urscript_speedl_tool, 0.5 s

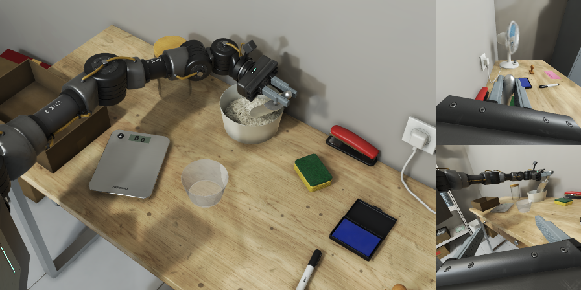R -71 1074 486, -20 7 98, 98 -4 20, 110. L 160 1000 1047, 76 9 -64, -64 23 -73, 22. Camera 2080, -1 75 67, 100 1 0

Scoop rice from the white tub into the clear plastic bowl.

speedl(in_tool([0.000, 0.000, 0.000, 0.00, 0.00, 0.00]), a=5) # right
rq_move(0) # right
speedl(in_tool([-0.098, 0.014, -0.024, -0.02, -0.09, 0.03]), a=5) # left
rq_move(255) # left
